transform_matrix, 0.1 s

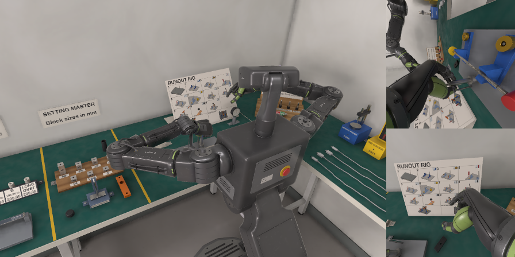R 501 -229 201, 17 62 -76, 96 -27 0, 33, tips 15 14 124, 15 80 126, 6 43 74, -10 40 66, -21 39 59. L 406 2 100, 67 -23 -71, 32 95 0, 10, tips 15 -35 124, 24 -60 126, 6 -60 125, -10 -40 65, -22 -39 59. Base. Camera -510 584 882, 71 -41 -57, -49 -87 2
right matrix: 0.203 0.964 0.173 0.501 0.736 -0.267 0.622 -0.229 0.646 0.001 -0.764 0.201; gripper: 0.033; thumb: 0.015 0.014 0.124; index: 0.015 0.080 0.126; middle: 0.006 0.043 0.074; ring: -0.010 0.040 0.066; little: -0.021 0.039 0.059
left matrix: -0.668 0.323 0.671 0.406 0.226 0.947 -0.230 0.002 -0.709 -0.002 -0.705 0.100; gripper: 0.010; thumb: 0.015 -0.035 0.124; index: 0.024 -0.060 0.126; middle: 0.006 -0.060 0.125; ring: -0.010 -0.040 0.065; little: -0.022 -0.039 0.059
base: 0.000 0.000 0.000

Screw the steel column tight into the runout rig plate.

right matrix: 0.203 0.964 0.173 0.501 0.737 -0.267 0.622 -0.228 0.645 0.001 -0.764 0.201; index: 0.015 0.080 0.125
left matrix: -0.662 0.347 0.664 0.406 0.244 0.938 -0.247 0.001 -0.708 -0.001 -0.706 0.100; gripper: 0.000; thumb: 0.018 -0.061 0.113; index: 0.021 -0.045 0.120; middle: 0.005 -0.048 0.119; ring: -0.010 -0.040 0.063; little: -0.020 -0.039 0.057
